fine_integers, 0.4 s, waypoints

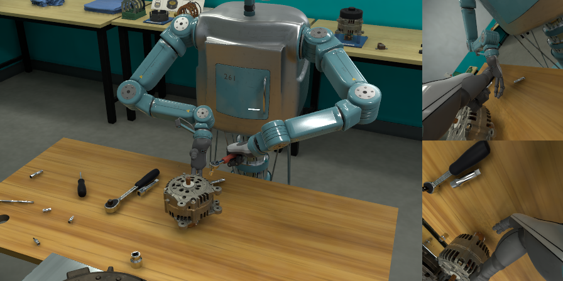R 448 -52 93, 96 29 1, 1 0 -100, 96, tips 15 -12 123, 21 105 125, 4 106 126. L 449 84 126, 7 -19 -98, 30 94 -16, 0, tips 54 -100 78, 24 -43 56, 5 -41 54. Base. Camera 1671 512 958, -81 -33 -48, -38 93 -1
44777,-5244,9346,-13293,9848,-9882,9600,1533,-1230,12300,2120,10469,12458,393,10608,12554,44930,8359,12573,4448,29949,-2781,0,5450,-9959,7792,2352,-4298,5552,463,-4080,5427,0,0,0

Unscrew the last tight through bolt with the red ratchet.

51834,-2582,9317,-13023,10371,-10409,9600,1522,-1234,12305,2115,10638,12407,396,10628,12552,44940,8364,12610,4446,29926,-2794,0,5435,-9959,7797,2345,-4777,5489,465,-4567,5229,8,-16,-4
